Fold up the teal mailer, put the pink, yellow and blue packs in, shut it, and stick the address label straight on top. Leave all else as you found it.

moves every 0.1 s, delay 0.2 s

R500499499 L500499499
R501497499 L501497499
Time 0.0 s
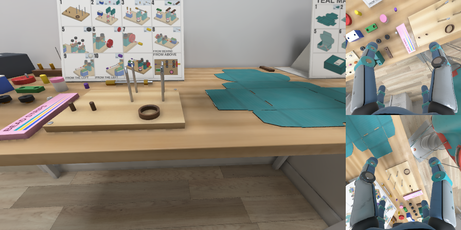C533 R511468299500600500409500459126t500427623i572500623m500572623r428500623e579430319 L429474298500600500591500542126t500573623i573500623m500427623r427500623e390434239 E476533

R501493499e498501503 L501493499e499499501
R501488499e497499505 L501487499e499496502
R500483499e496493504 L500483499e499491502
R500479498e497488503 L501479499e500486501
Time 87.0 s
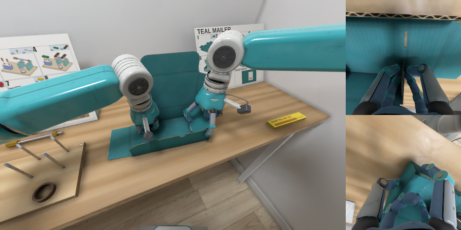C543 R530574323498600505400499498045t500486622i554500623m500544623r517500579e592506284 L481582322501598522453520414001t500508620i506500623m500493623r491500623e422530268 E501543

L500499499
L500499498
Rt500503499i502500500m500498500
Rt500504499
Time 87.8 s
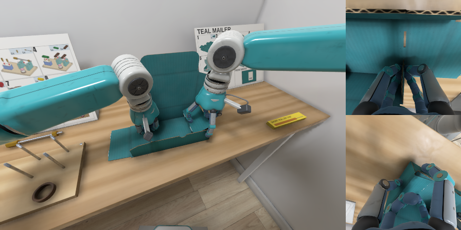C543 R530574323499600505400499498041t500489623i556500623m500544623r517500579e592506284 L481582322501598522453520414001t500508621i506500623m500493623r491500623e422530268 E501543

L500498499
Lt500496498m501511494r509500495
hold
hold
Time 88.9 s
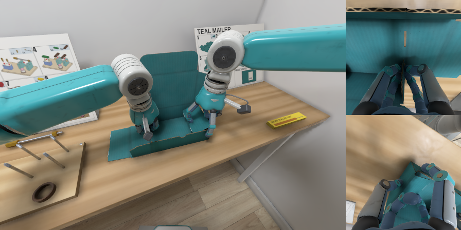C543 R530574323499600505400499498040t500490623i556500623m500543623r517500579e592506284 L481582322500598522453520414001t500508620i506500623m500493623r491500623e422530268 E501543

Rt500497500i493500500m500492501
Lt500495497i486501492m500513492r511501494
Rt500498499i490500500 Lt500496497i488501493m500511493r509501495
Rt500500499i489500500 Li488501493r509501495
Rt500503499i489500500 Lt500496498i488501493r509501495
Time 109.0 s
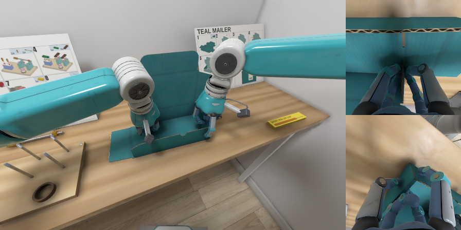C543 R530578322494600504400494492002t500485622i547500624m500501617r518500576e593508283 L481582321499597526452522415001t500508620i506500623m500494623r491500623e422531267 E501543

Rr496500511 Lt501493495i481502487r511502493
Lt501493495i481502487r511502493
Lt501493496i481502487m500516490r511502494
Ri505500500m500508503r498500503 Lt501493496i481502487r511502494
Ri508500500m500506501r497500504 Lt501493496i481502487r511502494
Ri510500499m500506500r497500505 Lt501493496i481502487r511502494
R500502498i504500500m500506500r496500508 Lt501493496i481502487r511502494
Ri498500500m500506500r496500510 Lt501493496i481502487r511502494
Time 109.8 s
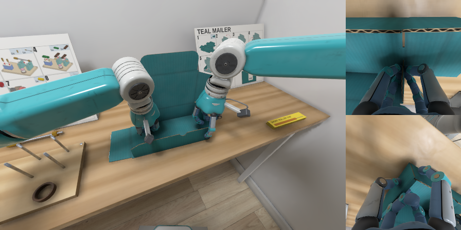C543 R530577322494600504400494493007t500486622i551500624m500506618r518500576e593508283 L481582321499597526452522415001t500508620i506500623m500494623r491500623e422531267 E501543

Ri496500500m500507500 Lt501493496i481502487r511502494
Ri496500500m500508502 Lt501493496i481502487r511502494
Lt501493496i481502487r511502494
Lt501492496i481502487r511502494
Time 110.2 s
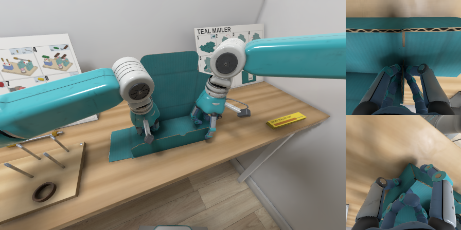C543 R530577322494600504400494493014t500486622i552500624m500513618r518500576e593508283 L481582321499597526452522415001t500508620i506500623m500494623r491500623e422531267 E501543

Lt501492496i481502487r511502494
Lt501493496i481502487r511502495
Lt501493495i481502487r511502494
Lt501492495i481502487r511502494
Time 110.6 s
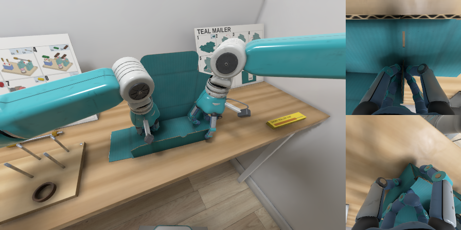C543 R530577322494600504400494493018t500486622i552500624m500518620r518500577e593508283 L481582321499597526452522415001t500508620i506500623m500494623r491500623e422531267 E501543

Ri497500499m500494501r499500504 Lt501492495i481502487r511502494
Ri495500499m500490496r498500506 Lt501492496i481502487m500515491r511502494
Rm500489494r498500508 Lt501492496i481502487r511502494
Ri494500499m500488493r496500510 Lt501493495i481502487m500516490r510502494
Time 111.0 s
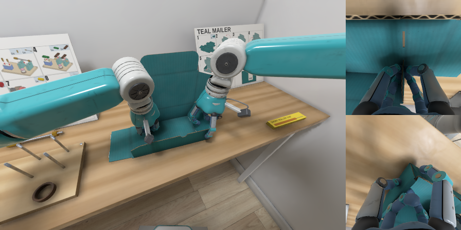C543 R530577322494600504400494493015t500486622i550500623m500514620r518500576e593508283 L481582321499597526452522415001t500508620i506500623m500494623r491500623e422531267 E501543

Rm500489493r496500511 Lt501492495i481502487m500515491r511502494
Ri495500500m500489493 Lt501492495i481502487r511502494
Ri496500501m500490493 Lt501494496i483502488m500513492r509502495
Lt501493496i481502487m500515491r511502494
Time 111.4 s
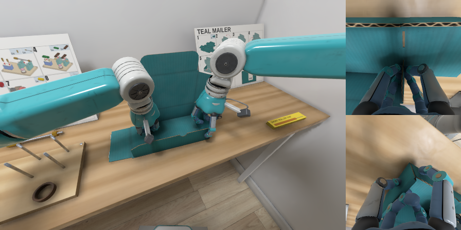C543 R530577322494600504400494493005t500486622i549500622m500504614r519500577e593508283 L481582322499597526452523415001t500508620i506500623m500494623r491500623e422531267 E501543

Lt501492496i481502487r511502494
Lt501492496i481502488r510502495
Lt501492496i481502488r510502495
Lt501492495i481502487r510502494
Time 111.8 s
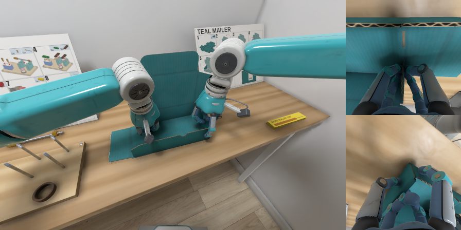C543 R530577322494600504400494493003t500486622i550500623m500501614r518500577e593508283 L481582321499597526452523415001t500507620i506500623m500494623r491500623e422531267 E501543

Lt501492495i481502487r511502494
Ri501500500m500492497r498500503 Lt501492495i481502487r510502494
Ri502500500r497500504 Lt501492495i481502487r510502494
Ri502500499m500493496r496500505 Lt501492495i481502487r510502494
Rr496500507 Lt501492495i481502487r510502495
Rm500493495r496500509 Lt501492495i481502487r510502495
Ri499500500r496500510 Lt501492495i481502487r510502495
Lt501492495i481502487m500514491r510502494
Lt501492495i481502487r510502494
Lt501492495i481502487r510502494
Lt501492495i481502487r510502495
Lt501492495i481502487r510502495
Lt501492495i481502487r510502495
Lt501492495i481502487r510502495
R501504498499500501500 Lt501492495i481502487r510502494
R501507498498499504500 Lt501492495i481502487r510502494
R501510498497499505500 Lt501494496i483502489m500512493r508502496
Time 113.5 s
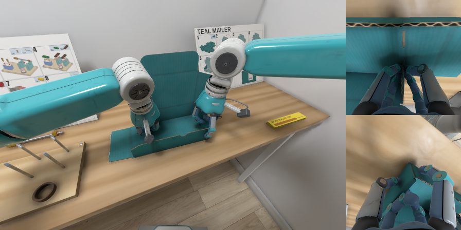C543 R530577322493600504400494493003t500485622i550500623m500501614r518500577e594508283 L481582321499597526452523415001t500507620i506500623m500494623r491500623e422531267 E501543

R501514498498500503500r499500504 Lt501496498i485502491m500509495r506501497
R501516498i499500501r499500507 Li484502490m501510494r507501496
R501517497i498500502r497500509 Lt501494497i483502489m501512493r509502496
Ri496500502r496500511 Lt501492495i482502487m500515490r510501494
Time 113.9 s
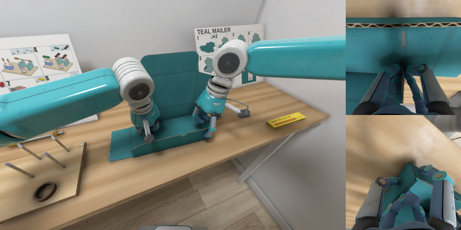C543 R530578323489599503401489492003t500484622i551500623m500500613r518500575e594509283 L481582322499596526452523415001t500508620i506500623m500493623r491500623e422531268 E501543

Ri495500501r496500511 Lt501492495i481502487m500516490r511502494
Ri494500500 Lt501493496i481503487m500515491r511502494
Lt501493496i481503487r511502494
Lt501493496i481503487r511502494
Lt501493495i481503487r511502494
Lt501493495i481503487r511502494
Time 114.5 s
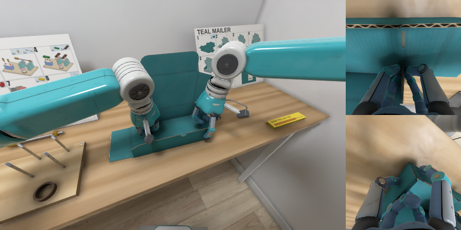C543 R530578323490599502401490492003t500484621i550500624m500500613r519500574e594509283 L481582322499596526452523415001t500508620i506500623m500493623r491500623e422531268 E501543

Lt501493496i481503487r511502494
Lt501493496i481503487r511502494
Lt501493496i481503487r511502494
Lt501492496i481503487r511502494
L500501501t501492496i481503487r511502494
L500503501t501492495i481503487r511502494
L500505501t501494496i482503488m500513492r509502495
L500505501t501493495i481503487m500514491r511502494
L500505501t501493495i481503487r511502494
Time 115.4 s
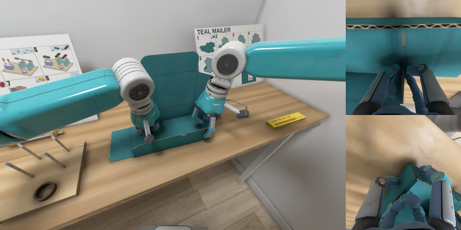C543 R530578323490599503401490492003t500484621i550500624m500500613r519500574e594509283 L481583322499596526452523415001t500507620i506500623m500493623r491500623e422531268 E501543

L500506501t501493496i481503487m500514492r511502494
Lt501493496i481503487r511502494
Lt501493496i481502487m500516490r511502494
Lt501493496i481502487r511502494
Lt501493496i481502487r511502494
Lt501493496i481502487r511502494
R501514497t500507497i500500499m500496498r499500503 L499506501t501493496i481502487r511502494
R502511496t500501500i500500499m500499500r499500501 Lt501493497i481502488r511502495
R502507496t500499500i501500500m500501500r499500502 L499507501t501493497i481502488r511502495
R503503496t500498499i502500500m500503500r498500503 Lt501493496i481502488r511502495
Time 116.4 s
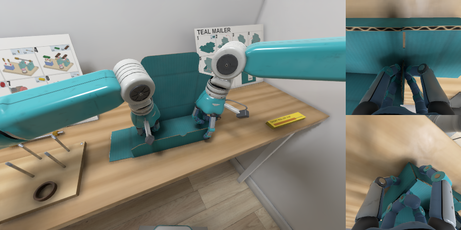C543 R530578323490599503401490492004t500483622i551500623m500500613r518500573e594509283 L482583322499596527452523415000t500507619i506500622m500494622r491500622e422531268 E501543

R503499496t500497499i504500500m500504500r497500504 L499506500t500495498i483500490r516500491
R503496496t500497499i502500500r497500504
R503491497t500468504i494500500m500524510r475500540
R503484497t500457502i489500500r458500548
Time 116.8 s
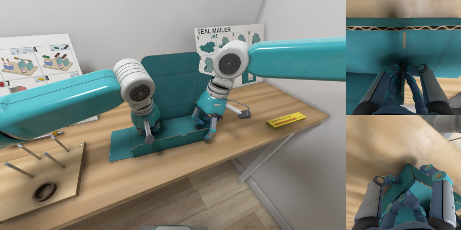C543 R530578321489599501401489492011t500480621i553500623m500504613r516500575e595509282 L482583322499596527452523415000t500507620i506500623m500494622r491500623e422531267 E501543

R502479496i489500499
R503478494500502500500t500482498i488500500
R501478493500506500500t500493499i488500500
R495484491500512499500i488500500 L499506500
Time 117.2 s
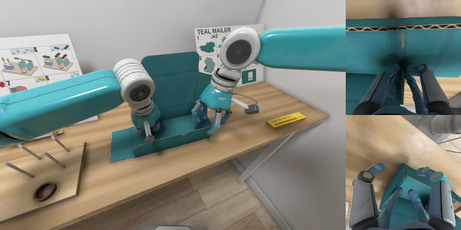C543 R531571319488599502401488492072t500440624i543500623m500525622r485500619e598507282 L482583322499596527452523415000t500507620i506500623m500494622r491500623e422531267 E501543

R490492489500516499500t500501500i490500500m500499500r499500500
R488496489500518499500t500519500i486500496m500486495r514500495
R489497490500518499500t500510500i498500500m500501500r499500500
R489497490500518499500t500513499i499500500
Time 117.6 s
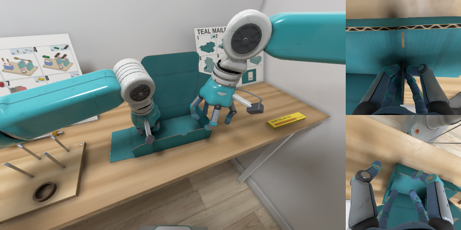C543 R528565315491599505402490515069t500441624i528500623m500523622r478500622e598507282 L482583322499596527452523415000t500507620i506500623m500494622r491500623e422531267 E501543

R489500489500518499500t500513499m500507502
R489504490500518498500i500500501m500503501
R491511492500515498500t500512500
R495522496500508499500t500512500
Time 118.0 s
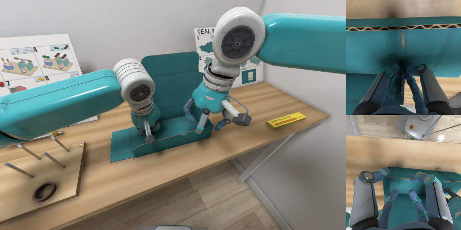C543 R523565310494600508409492541054t500459623i527500623m500526623r474500623e594511282 L482583322499596527452523415000t500507620i506500623m500494622r491500623e422531267 E501543

R498530498t500512500
R499532499t500505499i490500497m500491497r509500497
R499526500t500501500i499500500m500501500r499500500
R500514500t500504499i495500498m500496499r504500499
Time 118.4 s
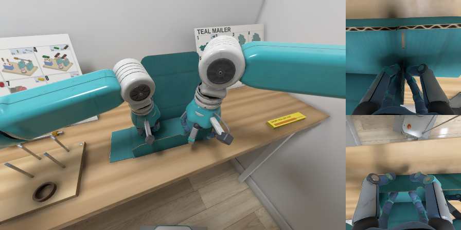C543 R521577309496600508412493548040t500471623i525500623m500525622r475500622e590516278 L482583322499596527452523415000t500507620i506500623m500494622r491500623e422531267 E501543

Rt500511497i488500495m500488496r512500496
Rt500500501i503500501m500502501r498500501
Rt500498501i507500502m500506502r494500502
Rt500496502m500509503r490500503
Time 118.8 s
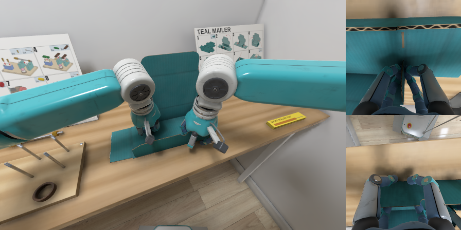C543 R521581309496600508412493548027t500477621i517500620m500518621r482500621e590518277 L482583322499596527452523415000t500507620i506500623m500494622r491500623e422531267 E501543

Rm500505501r495500501
R500499501 Lt500495497m500515491r515500491
hold
hold
Rt500503500i498500500m500498500r502500500
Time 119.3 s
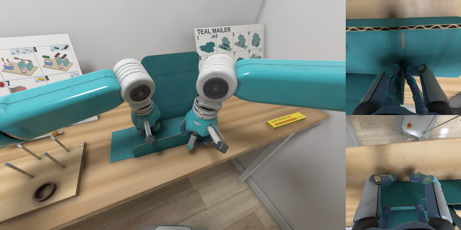C543 R521581309496600508412493548040t500473623i526500623m500526623r473500623e590518278 L482583322499596527452523415000t500507620i506500623m500494622r491500623e422531267 E501543

R499500501t500505500i496500500m500495500r505500500
R499501501501500500500t500505500
R499501501t500505500i496500500m500495500r505500500
R500501501t500505500i496500500m500495500r505500500
R500501501t500505500i496500500m500495500r505500500
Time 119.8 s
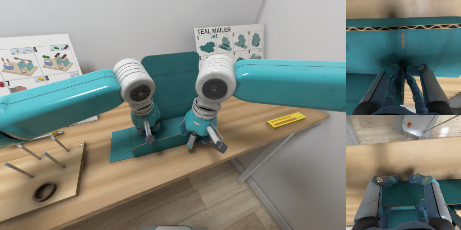C543 R521581309496599509412492547030t500479623i522500623m500522623r478500623e590518277 L482583322499596527452523415000t500507620i506500623m500494622r491500623e422531267 E501543

R499501501t500505500i496500500m500495500r505500500
R499501501t500505500i496500500m500495500r505500500
R500501501501501499500t500505500i496500500m500495500r505500500
R500501501t500505500i496500500m500495500r505500500
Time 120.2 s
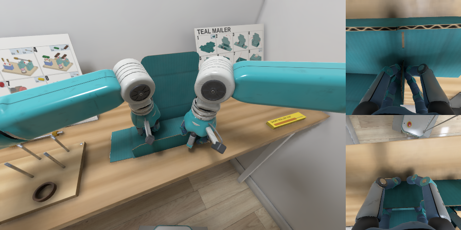C543 R521582309496599509412492547018t500485623i518500623m500516623r483500623e589518277 L482583322499596527452523415000t500507620i506500623m500494622r491500623e422531267 E501543

R499501500t500505500i495500500m500494500r506500500
R499502500t500505500i495500500m500494500r506500500
R500503500t500505500i495500500m500494500r506500500
R500503500t500500499i495500500m500494499
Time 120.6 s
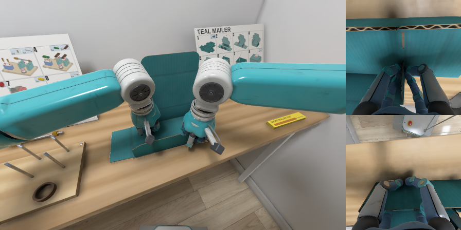C543 R521583310497599510413492548006t500491624i513500623m500510624r489500624e588519277 L482583322499596527452523415000t500507620i506500623m500494622r491500623e422531267 E501543

R500504500i495500500m500499499r501500499
R500507500t500500499i495500500
R500508500t500506498i495500497m500492496r508500496
R500509500t500510496i490500493m500486493r514500493
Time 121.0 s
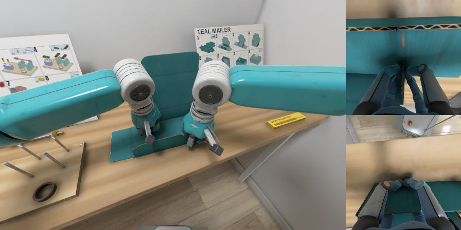C543 R520585310497599510413492548005t500491623i509500624m500509624r491500623e588519277 L482583322499596527452523415000t500507620i506500623m500494622r491500623e422531267 E501543

R500510500t500513493i484500489m500481489r519500489
hold
R501510500
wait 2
R501511500 Lt500497498i489500494m501509495r509500495
R501512500 Lt500499500i498500499m500502499r502500499
R501513500 Lt500501500i501500500m500499500r499500500
Lt500503500i502500500m500498500r497500500
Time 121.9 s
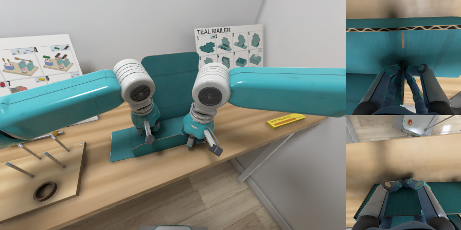C543 R520585310496599511413492548001t500493623i508500623m500507623r493500622e588519277 L482583322499596527452523415001t500508620i507500623m500493623r491500623e422531268 E501543

Lt500504500i503500499m500497499r496500500
Lt500507501i509500500m500492500r492500500
Lt500519502i522500500m500483500r482500500
Lt500528502i531500500m500479501r480500500
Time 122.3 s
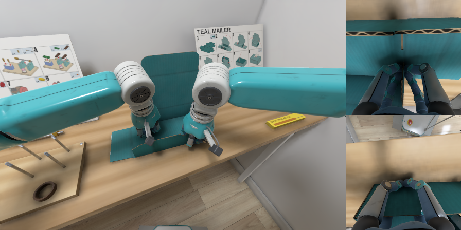C543 R520585310496599511413492548001t500493623i508500623m500507623r493500622e588519277 L481584322499596526452523415008t500511620i508500622m500490622r488500623e422531267 E501543

Lt500530502i531500499r485500500
Lt500527502i524500498
Lt500523502i516500499
Lt500508504i503500502
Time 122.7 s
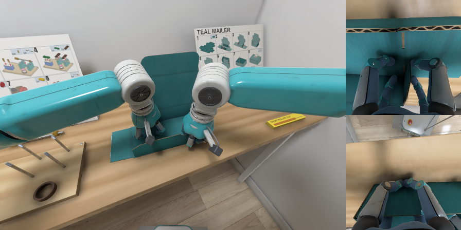C543 R520585310496599511413491548001t500493623i508500623m500507623r493500622e588519277 L482583322499596527452523415049t500532619i539500621m500470623r468500623e423531268 E501543

Lt500502504i490500503
Lt500500504
Lt500499503i489500501
Lt500501501i497500500m500507498r505500499
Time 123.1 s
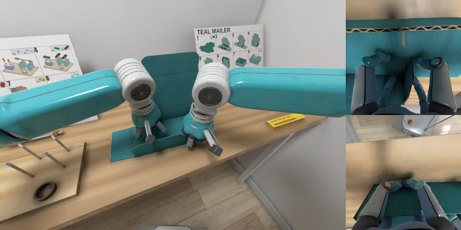C543 R520585310496599511413491548001t500493623i508500623m500507623r493500622e588519277 L482583322499597526452522415050t500532621i539500623m500468623r467500623e423531268 E501543

L499506503501500500500t500497500i494500498m500513496r512500497
L499506503t500492499i488500497m500515495r516500496
L499501503t500494499i491500497m500508497r510500497
L499490503t500505503i502500502m500489503r491500503
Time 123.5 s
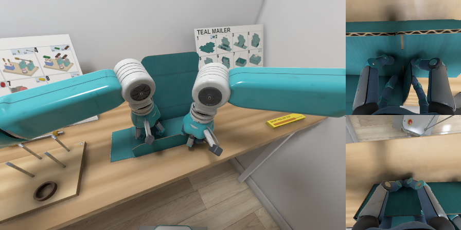C543 R520585310496599511413491548001t500493623i508500623m500507623r493500622e588519277 L482583321499597525452522415035t500528621i530500621m500479620r477500620e423531268 E501543

L499477502t500509503
L499472501t500507502
L499472499t500502500
L497473495500502499500i501500500
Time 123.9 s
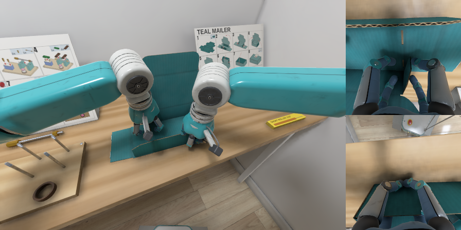C543 R520585310496599511413492548001t500493623i508500623m500507623r493500622e588519277 L481576321499596526452523415049t500533623i531500623m500470623r470500623e421529269 E501543

L494478486499504499500
L490489473498508498500
L487497464498511497500
L486501461498512497500
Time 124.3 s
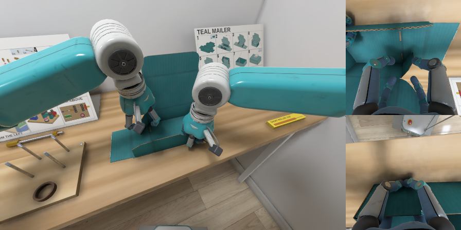C543 R520585310496599511413492548001t500493623i508500623m500507623r493500622e588519277 L479567314503597525447523419051t500533623i532500623m500468623r468500623e415529267 E501543

L487501464498511498500
L490501473498509498500
L493501482498506499500
L497500492
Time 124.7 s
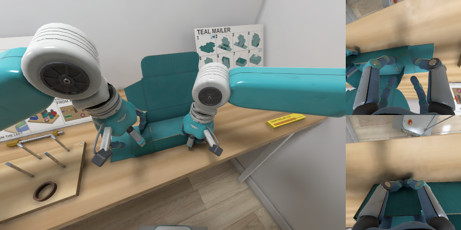C543 R520585310496599511413492548001t500493623i508500623m500507623r493500622e588519277 L474567298510597522435523428051t500533623i532500623m500468623r468500623e404532259 E501543

hold
L500500502
hold
hold
hold
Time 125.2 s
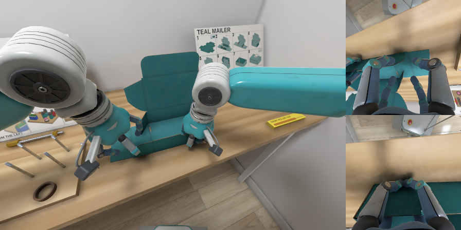C543 R520585310496599511413492548001t500493623i508500623m500507623r493500622e588519277 L473567296511597521433523429051t500533623i532500623m500468623r468500623e403532257 E501543

L500500503
L499501504
hold
hold
hold
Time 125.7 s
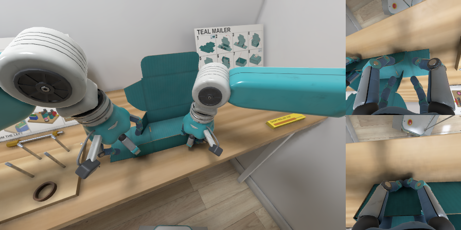C543 R520585310496599511413492548001t500493623i508500623m500507623r493500622e588519277 L473567297511597521433523429051t500533623i532500623m500468623r468500623e403532258 E501543

L501507501
L501515501500501499500
L501523501
L501529502
L501524508
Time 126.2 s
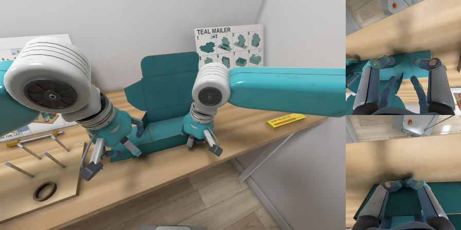C543 R520585310496599511413492548001t500493623i508500623m500507623r493500622e588519277 L473571297511597521433523429051t500533623i532500623m500468623r468500623e403532256 E501543

L499514516
L499506521501501500500
L501501522501503500500
L504499522501506501500
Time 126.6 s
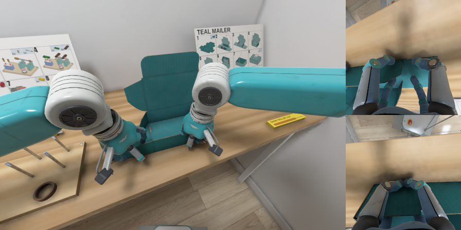C543 R520585310496599511413492548001t500493623i508500623m500507623r493500622e588519277 L473581301512597521433523430051t500533623i532500623m500468623r468500623e404533256 E501543

L506498521501509502500
L508498518501513503500
L510498515501516503500
L511498512499517502500
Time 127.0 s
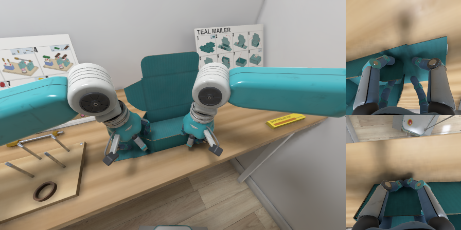C543 R520585310496599511413492548001t500493623i508500623m500507623r493500622e588519277 L475581309512597522427523436051t500533623i533500623m500468623r468500623e406531261 E501543

L513499511496517501500
L514499510495517500500
L515498509495516500500i499500500
L516498508496511500500
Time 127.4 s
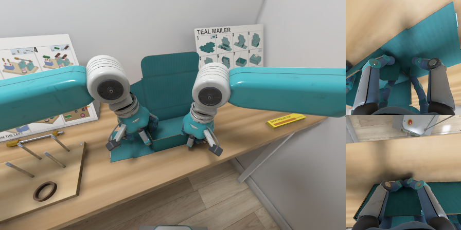C543 R520585310496599511413492548001t500493623i508500623m500507623r493500622e588519277 L480580315514598515411519459051t500533623i533500623m500468623r468500623e412526271 E501543

L518499508497506500500
L520499507
L517499505r499500499
L500498500
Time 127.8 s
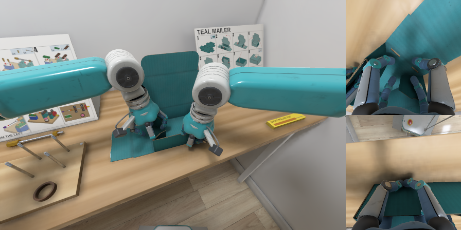C543 R520585310496599511413492548001t500493623i508500623m500507623r493500622e588519277 L488580318516598508406518472051t500533623i532500623m500468623r468500623e419523276 E501543

L484495495r498500500
L480488494i500500499
L484480495
L487474495500500499500e480491501
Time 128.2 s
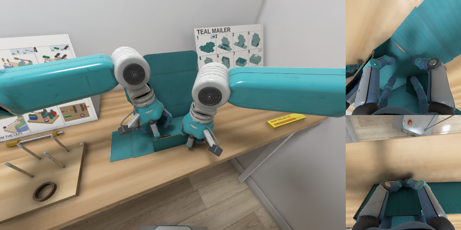C543 R520585310496599511413492548001t500493623i508500623m500507623r493500622e588519277 L486578316516598508406517471051t500533623i532500623m500468623r468500623e415523275 E501543

L485472495500500497500i501500500r501500500
L475478491500500494500i501500501r501500500
L465489487500500491500
L463498486501500490500
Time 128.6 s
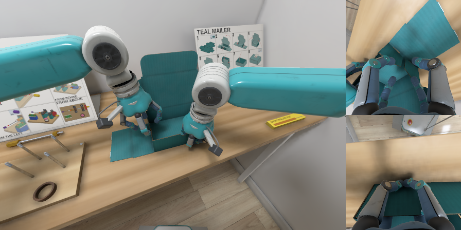C543 R520585310496599511413492548001t500493623i508500623m500507623r493500622e588519277 L479567314519598509406521472051t500533623i532500622m500468623r467500623e404520273 E501543

L467505488501501491500
L478514492500501494500
L488522497
L493525499
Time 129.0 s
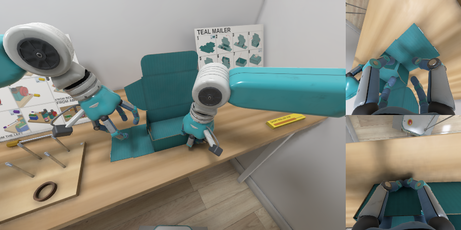C543 R520585310496599511413492548001t500493623i508500623m500507623r493500622e588519277 L465567307532594510410534473051t500533623i532500623m500468623r468500623e388520260 E501543

L495523500
L498514500
L500505501
hold
